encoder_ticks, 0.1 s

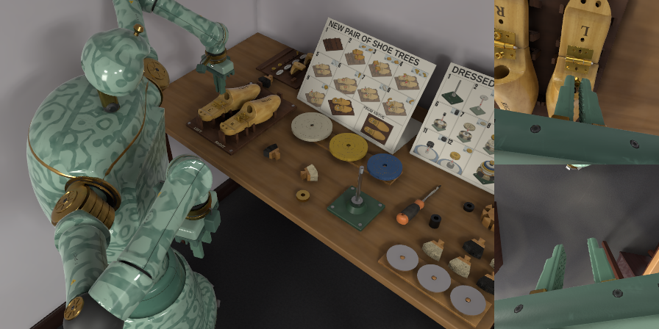R joints 127 64 -88 134 -106 126 -139, 324 -249 1118, 0 0 -100, 21 98 -1, 30. L joints 53 128 -68 132 120 -71 78, 218 500 966, 1 0 -100, -79 62 -1, 8. Torso joints 301. Base. Camera 554 -853 1982, -14 69 -71, 99 13 -6
3494,2772,1049,3569,843,3482,465,30,2656,3507,1271,3555,3411,1240,2939,8,301,0,0,2048

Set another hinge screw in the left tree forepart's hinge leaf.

3492,2774,1048,3570,842,3481,465,30,2654,3489,1241,3557,3367,1268,2946,0,302,0,0,2048
